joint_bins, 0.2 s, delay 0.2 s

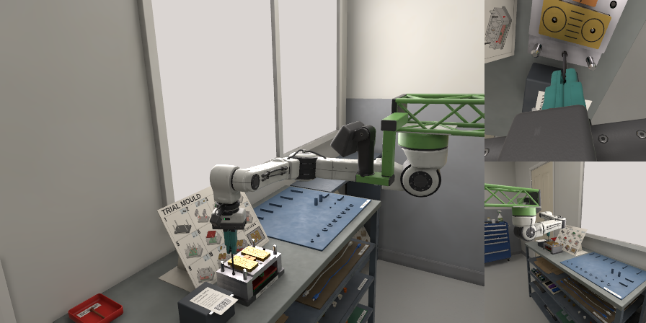R joints -11 92 -82 83 92 -98 160, 762 441 169, -1 -1 -100, -91 -41 1, 4. Torso joints 387. Base. Camera 116 1240 717, 57 -78 -26, -81 -58 -6

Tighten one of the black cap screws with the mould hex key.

128 129 130 129 129 126 126 0 128 128 128 128
